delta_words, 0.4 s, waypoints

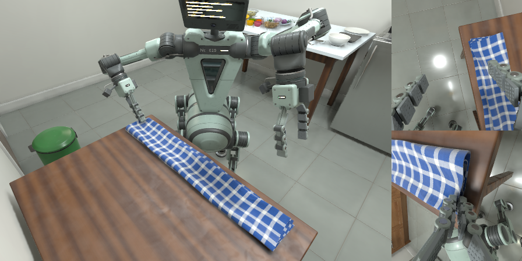R -216 556 755, 44 81 -38, -53 58 62, 3. L 257 391 427, 20 92 -33, -72 -8 -69, 100. Camera 1339, 1 63 77, 100 -2 0

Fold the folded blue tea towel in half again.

R left 2 up 10 near 1 tipaway 0 close 3 L right 0
